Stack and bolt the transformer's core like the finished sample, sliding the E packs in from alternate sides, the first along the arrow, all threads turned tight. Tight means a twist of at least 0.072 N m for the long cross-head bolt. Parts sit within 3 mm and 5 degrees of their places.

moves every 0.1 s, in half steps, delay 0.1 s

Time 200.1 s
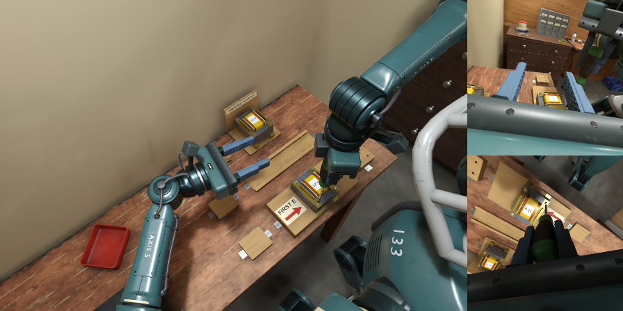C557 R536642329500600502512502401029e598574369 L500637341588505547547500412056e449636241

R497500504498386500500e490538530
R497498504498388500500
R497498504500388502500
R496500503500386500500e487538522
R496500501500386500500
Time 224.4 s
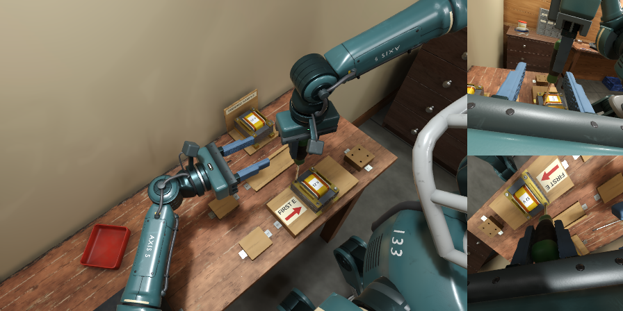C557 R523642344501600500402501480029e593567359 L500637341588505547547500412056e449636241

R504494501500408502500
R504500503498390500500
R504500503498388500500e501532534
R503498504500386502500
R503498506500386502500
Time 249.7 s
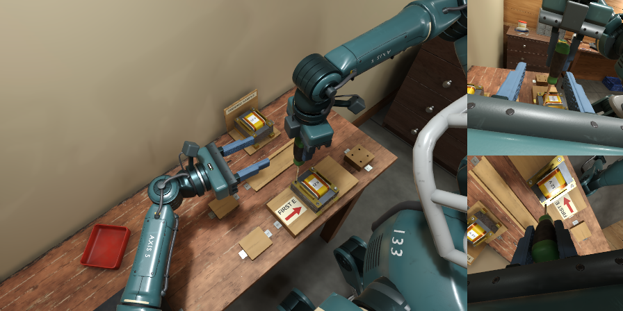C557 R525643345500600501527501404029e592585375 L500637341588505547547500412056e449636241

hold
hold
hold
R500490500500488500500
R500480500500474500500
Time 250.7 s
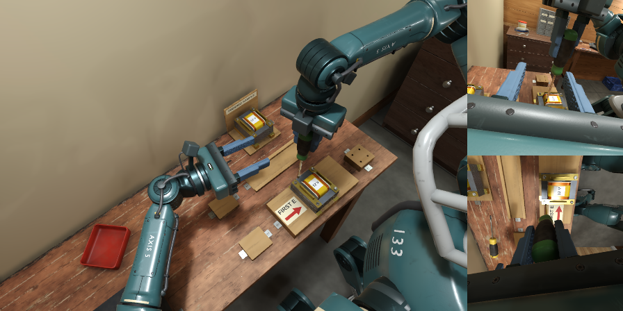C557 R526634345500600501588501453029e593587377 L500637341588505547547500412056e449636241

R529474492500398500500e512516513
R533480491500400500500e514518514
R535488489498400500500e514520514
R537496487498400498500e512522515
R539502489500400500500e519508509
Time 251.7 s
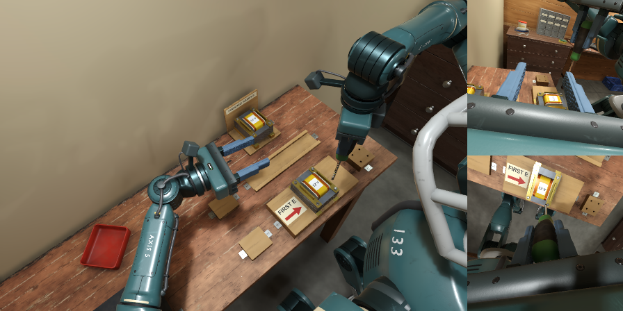C557 R544633339500600500515500599029e602596384 L500637341588505547547500412056e449636241

R512530496500418500500e496536513
R506524499500440500500e493530509
R502518498500464500500e497518506
R500510500500484500500
R500504500
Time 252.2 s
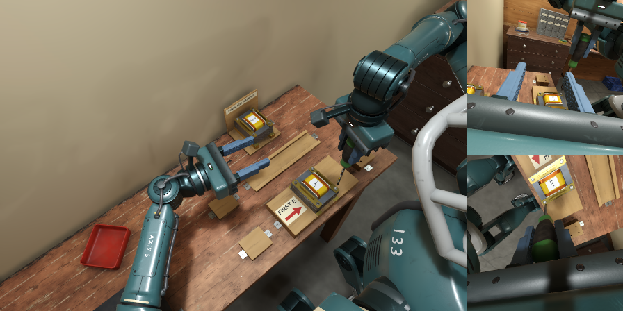C557 R547640338500600501459500591029e601603386 L500637341588505547547500412056e449636241

hold
R500500500500500500500
hold
R500502498
R501506496
R501510496
R500510498
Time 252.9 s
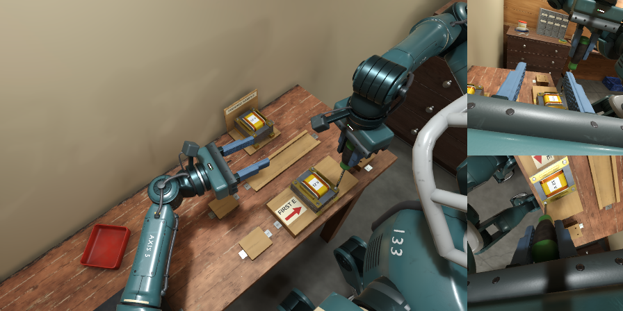C557 R547641337500600500458500591029e601603386 L500637341588505547547500412056e449636241

R498510498
R500510498
R502510500
R500500500
hold
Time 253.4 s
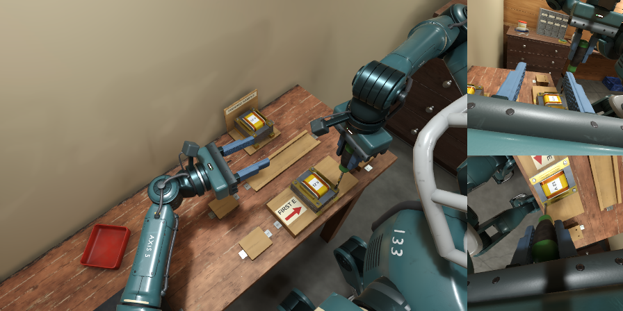C557 R546643337500600501458499591029e601604386 L500637341588505547547500412056e449636241

hold
hold
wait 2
R500502502498548500500
R501506504498596500500
R501506504500612500500e520474495
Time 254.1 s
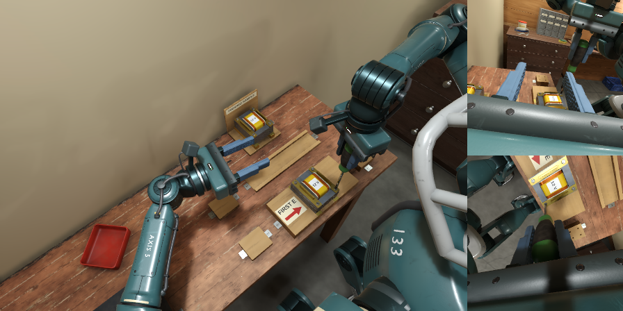C557 R546643338500600500482500598029e602602386 L500637341588505547547500412056e449636241

R501506504500614500500
R503506506500614500500e519472493
R503506506500614500500
R504506503500614500500e519472491
R504506503500614500500
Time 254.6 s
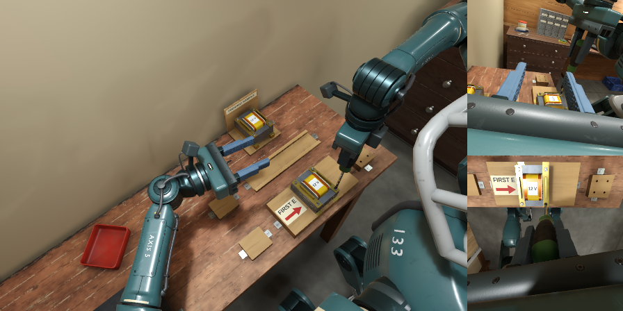C557 R547643339500600501578500563029e607594384 L500637341588505547547500412056e449636241

R504506501500614500500e518470487
R504506501500614500500
R506508499500614500500
R506508499502614500500e514466484
R504508497502614500500e511462478
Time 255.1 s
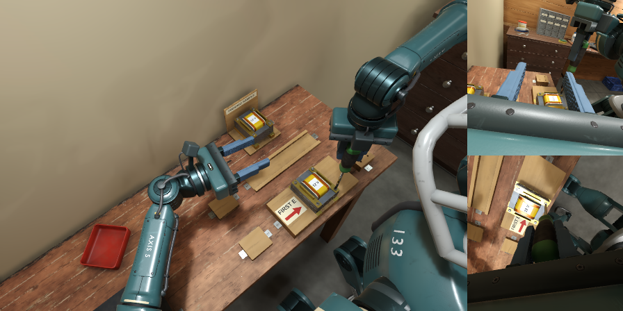C557 R548643339500600501592500460029e611585380 L500637341588505547547500412056e449636241

R503508496502614500500e509464479
R503508496502614500500e509466477
R501508496500614500500e507466475
R501508496500614500500e506464471
R499508496502614500500e504462469
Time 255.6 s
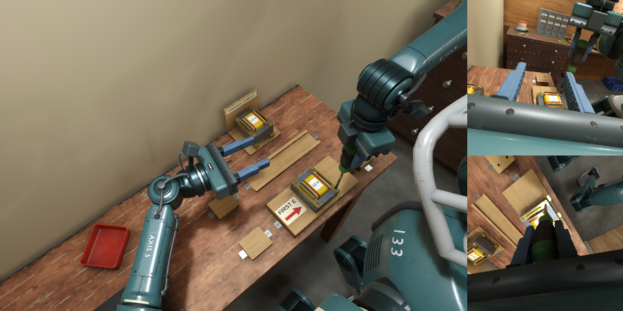C557 R549643338500600501508501400029e614575373 L500637341588505547547500412056e449636241

R499508496502614498500e502464467
R497508496500614498500e499462464
R497508496502614498500e499460460
R497508496502606498500e496464458
R498500498500566498500
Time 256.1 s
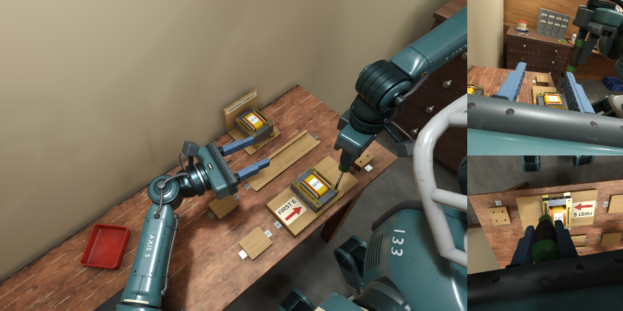C557 R548643337500600501416501445029e614565363 L500637341588505547547500412056e449636241

R500494500500516498500
R502492502500456500500
R504494503500410500500
R504498503498390500500e499536540
R503500504498386500500
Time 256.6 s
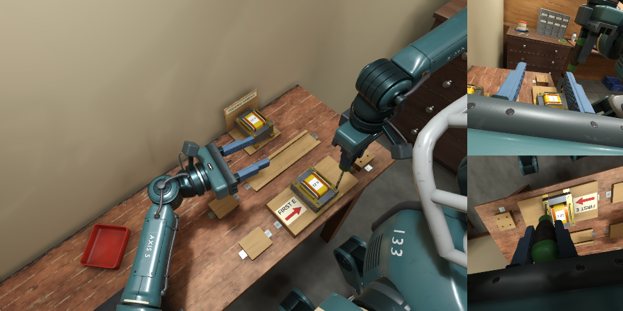C557 R549642337501600501434501425029e614570368 L500637341588505547547500412056e449636241

R501500506500388500500
R501500506500388500500e494536531
R499500506498386500500
R499500504498386500500e494534527
R497500504498388502500
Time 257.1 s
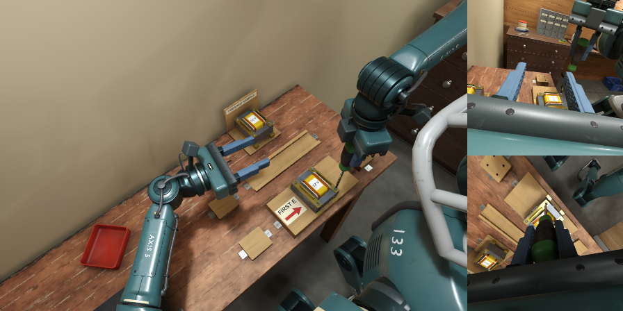C557 R549642339501600501535501406029e612580377 L500637341588505547547500412056e449636241

R497498504500388502500
R496500503500386500500e489532520
R494500501500386500500
R494500501500386500500
R496500501500386500500e486530514
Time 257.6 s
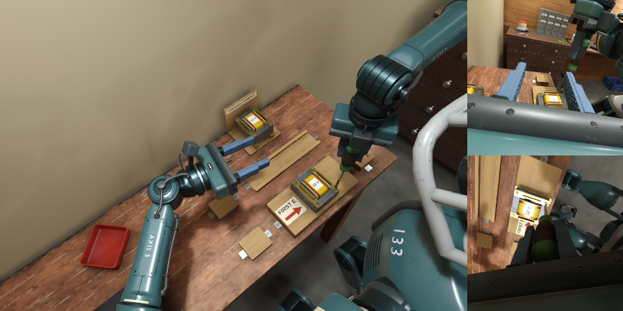C557 R548641339499600502599501487029e609590382 L500637341588505547547500412056e449636241

R496500499500388500500
R496500497500386500500e483528510
R496500497500386500500
R497498496500388500500
R497500494500386500500e481528507
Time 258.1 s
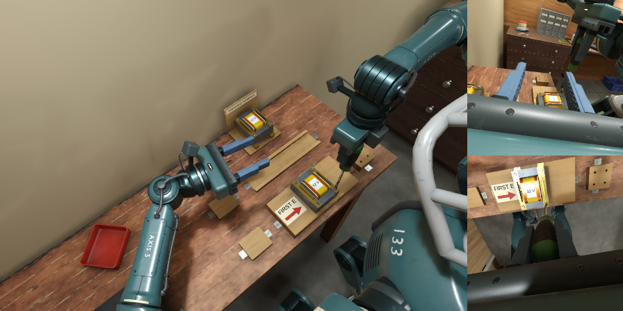C557 R547642339499600501558500581029e604598385 L500637341588505547547500412056e449636241

R497500494500386500500
R499500494500386500500e483528506
R501502496500396500500
R501508496500434500500
R500514498
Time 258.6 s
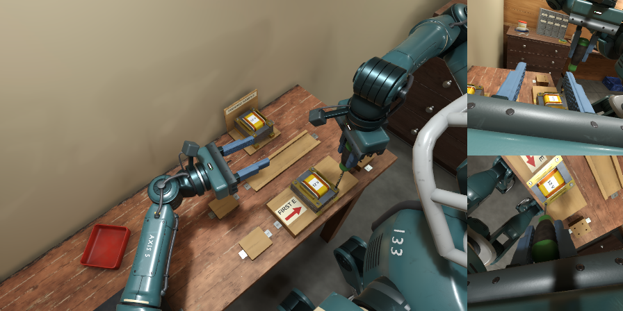C557 R547642337499600500462500593029e600606387 L500637341588505547547500412056e449636241

R500510500
hold
hold
R500506502500548500500e510488499
R499506504500596500500
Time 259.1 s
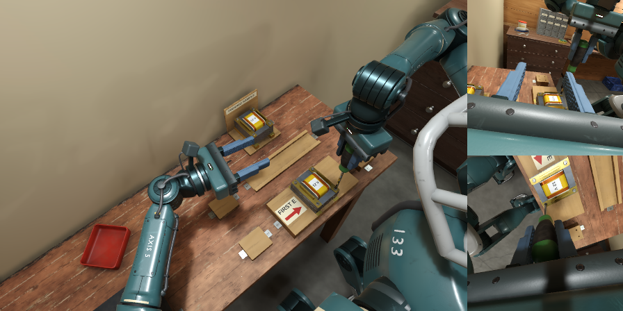C557 R547643337500600501471499596029e601605387 L500637341588505547547500412056e449636241

R499506506500614500500e520472495
R501506506498616500500
R503506506500616500500e522472495
R503506504500616500500
R504506503500616500500
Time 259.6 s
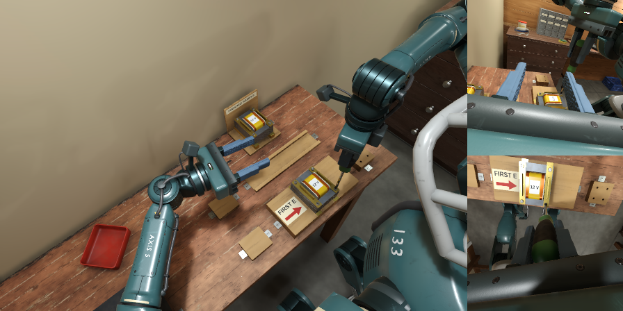C557 R547643339500600501570500571029e605597385 L500637341588505547547500412056e449636241

R504506503500616500500e519470489
R504506501500616500500
R506506499500618500500e518468487
R506506499500616500500
R506506499500616500500
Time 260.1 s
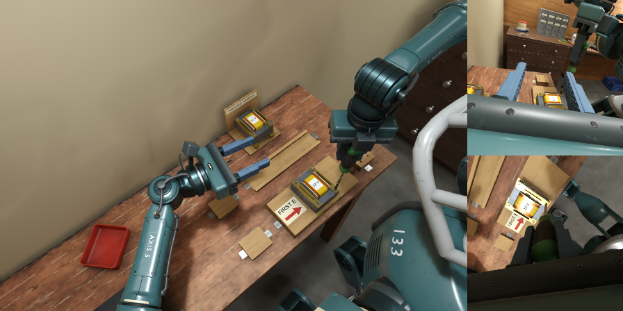C557 R548643339500600502596500471029e609589382 L500637341588505547547500412056e449636241

R504506497500616500500e514466482
R503506496500616500500
R503506496502616500500
R501508496502618500500e509462475
R501508496500618500500e508460471
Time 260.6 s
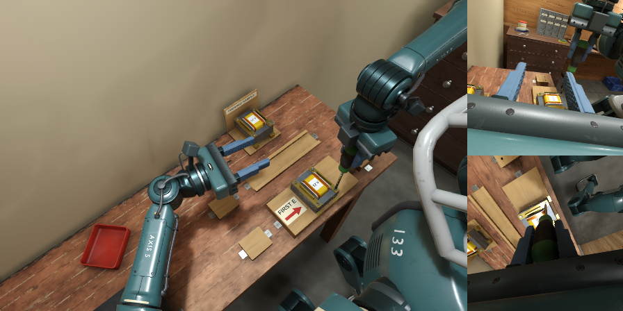C557 R549643338501600501519501402029e612579376 L500637341588505547547500412056e449636241

R499508496502616500500e506462471
R499508494502616500500e504462467
R497508496502616500500e503462465
R497508496500616500500e501462464
R496506499500608500500e501464462
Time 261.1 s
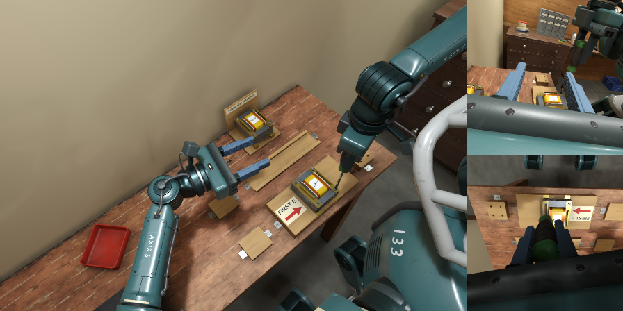C557 R549643337501600501423501437029e614569367 L500637341588505547547500412056e449636241

R498500498500568500500
R500492500500518500500
R502492502500458500500
R503494504500412500500
R503498506498392500500e497536537
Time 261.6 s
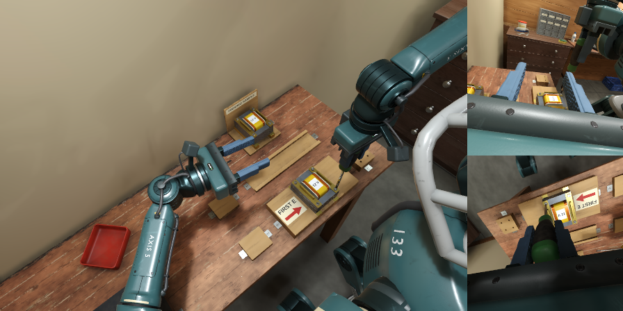C557 R549642337501600501426501432029e614570367 L500637341588505547547500412056e449636241

R503500506498388500500
R503500504500388500500
R501500504500386500500e492536529
R499500506500386500500
R499500506500386500500
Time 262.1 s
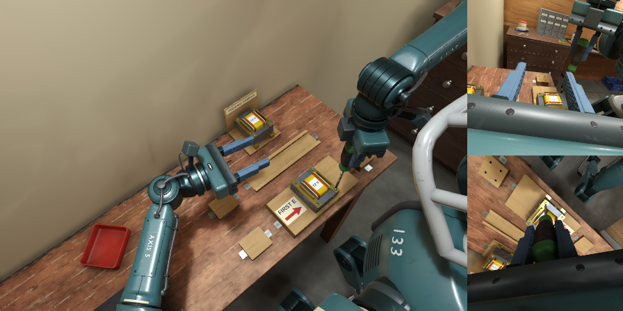C557 R549642338501600502525501403029e612580376 L500637341588505547547500412056e449636241

R499500504498388500500e491534521
R497500504498388500500
R496498503500386500500e488532518
R494500501500386500500
R494500501500386500500e486528514
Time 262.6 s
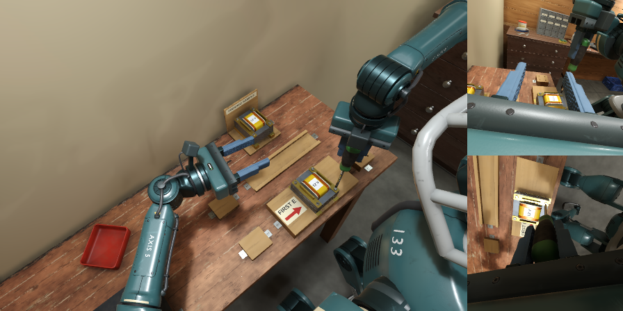C557 R548642339500600502597501477029e609590382 L500637341588505547547500412056e449636241

R494500501500388500500
R496500499500388500500
R496500497498386500500e483530510
R496500497498386500500
R497500496500386500500
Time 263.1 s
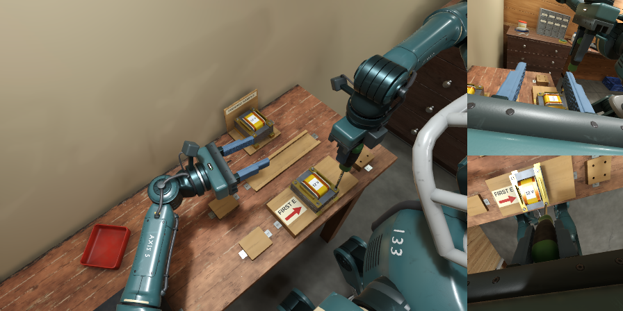C557 R547642339499600500567500575029e605598385 L500637341588505547547500412056e449636241

R497500494500386500500e481528507
R499500494500388500500
R499500494500386500500e485526506
R499502494500394500500
R499508496500434500500
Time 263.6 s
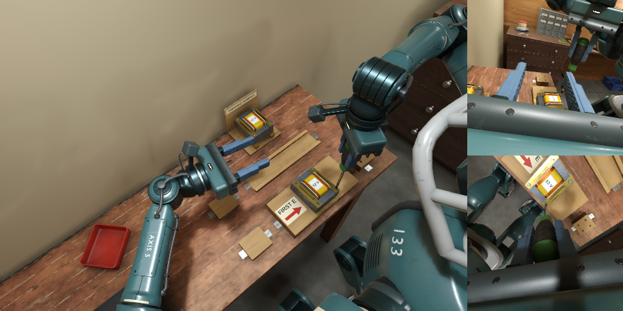C557 R546642337500600500468500595029e600606387 L500637341588505547547500412056e449636241

R502514500
R502510500
hold
hold
R500506500498500500500
hold
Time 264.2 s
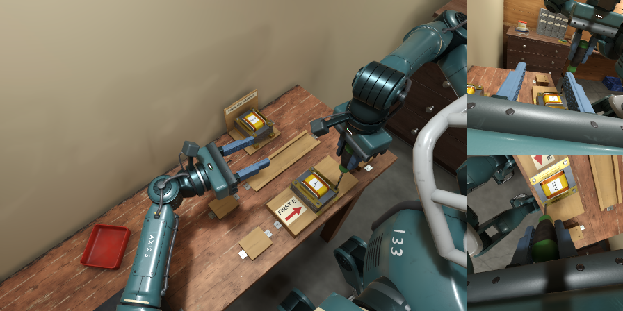C557 R547643337500600501458499591029e599607387 L500637341588505547547500412056e449636241

hold
R498506502500548500500
R499506504500598500500e516476498
R501506506500614500500
R501506506500614500500
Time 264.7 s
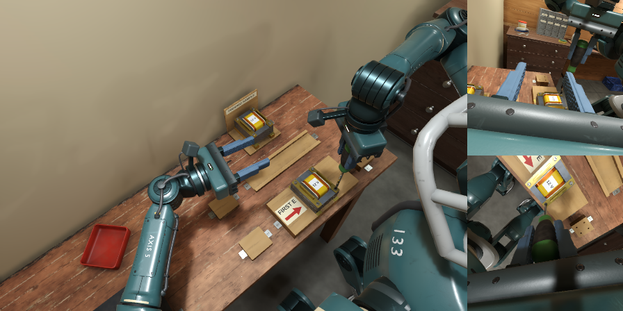C557 R546643338500600501502499600029e602603387 L500637341588505547547500412056e449636241

R503506504500616500500e522472495
R503506504500616500500
R504506503500616500500e519470491
R504506503500616500500
R506506501500616500500
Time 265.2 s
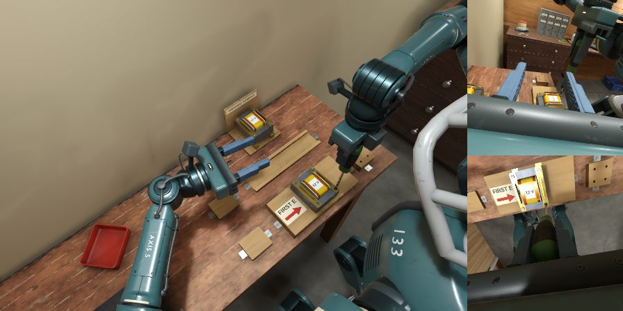C557 R547643339500600501589500545029e606595384 L500637341588505547547500412056e449636241

R506506501500616500500e518468487
R506506499500616500500
R506506497500616500500
R504506497500618500500e512466482
R504506497500616500500
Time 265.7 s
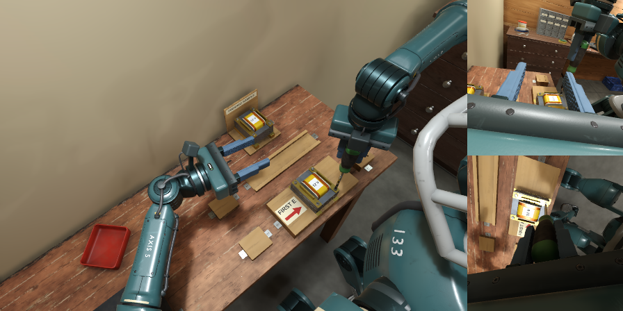C557 R549643339500600501582501442029e610587381 L500637341588505547547500412056e449636241

R503506496502616500500
R501506494502616500500e507464477
R501506494502616500500
R499506496500616500500e506464473
R499508496500616500500
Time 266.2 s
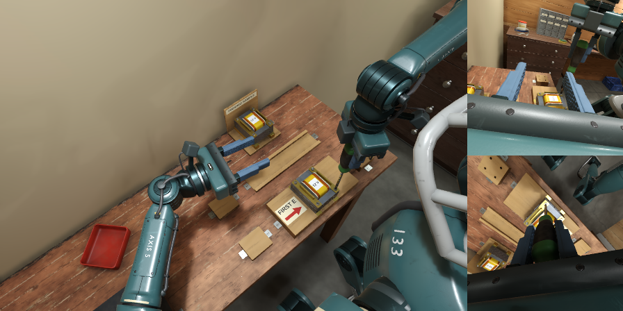C557 R549643338501600501487501401029e613577374 L500637341588505547547500412056e449636241

R497508496502616500500
R497508496502618500500e501460462
R496506499500610500500e503460461
R498500498500568500500
R500492500500518498500
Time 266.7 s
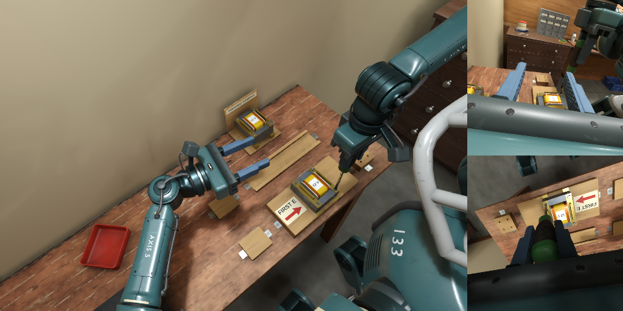C557 R548643337500600500409500458029e614568366 L500637341588505547547500412056e449636241

R502490502500458500500
R504494503500410500500
R505500505500390500500e496536533
R503500504498386500500
R501498504498388500500
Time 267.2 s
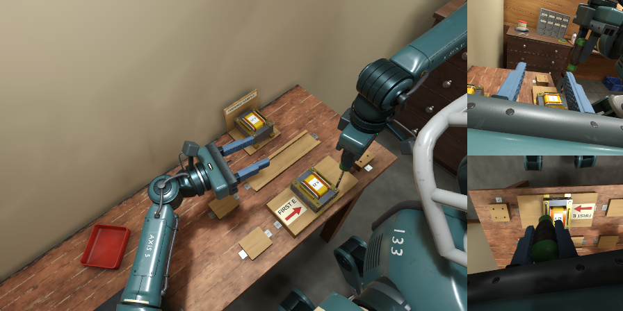C557 R549642338501600501452501412029e613576373 L500637341588505547547500412056e449636241

R501498506500388500500e494534527
R499500506500386500500
R499500504500386500500e493534523
R497500504498388500500
R497500504498388500500e491532519
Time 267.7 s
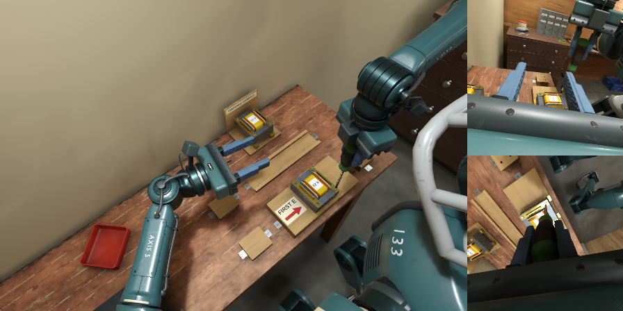C557 R549642339500600502554501416029e611586380 L500637341588505547547500412056e449636241

R496500503498386500500
R496500503500386502500
R494500501500386500500e485530512
R494500499500386500500
R494500499500386500500
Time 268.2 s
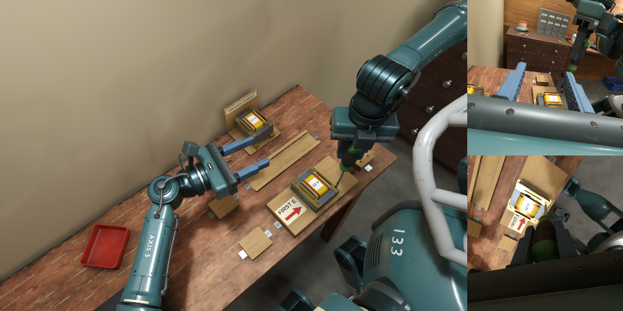C557 R548642339500600501600500509029e607595384 L500637341588505547547500412056e449636241

R496500499500386500500e483528510
R496500497500388500500
R497500494500388500500
R499500494500386500500e483528506
R499500496500386500500
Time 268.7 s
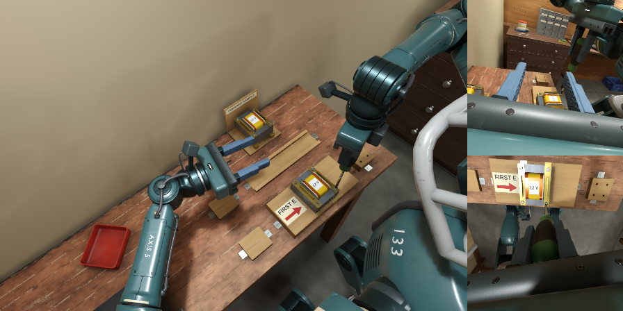C557 R547642338499600501540500592029e602603386 L500637341588505547547500412056e449636241

R499500494500386500500e484526504
R499502494500394500500
R499508496500434500500
R500514500
R502510500
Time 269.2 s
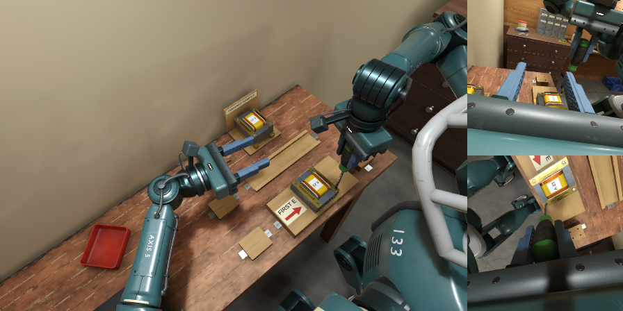C557 R546643337500600500458500591029e599609387 L500637341588505547547500412056e449636241

R502504500500500500500
hold
R500504500
R500504500498508500500
R498506502500548500500
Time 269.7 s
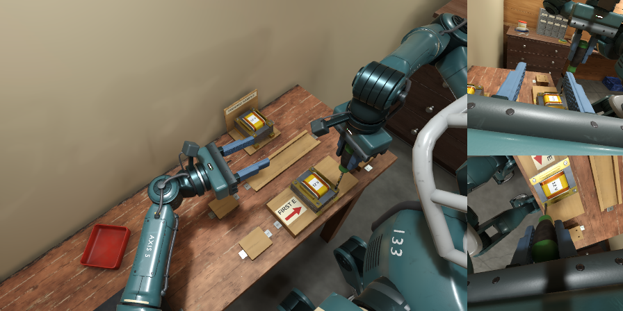C557 R546643337500600500458499591029e599609387 L500637341588505547547500412056e449636241

R499506504500592500500e516476498
R499506504500612500500
R501506504500616500500
R503506504498616500500e522472495
R503506506498616500500
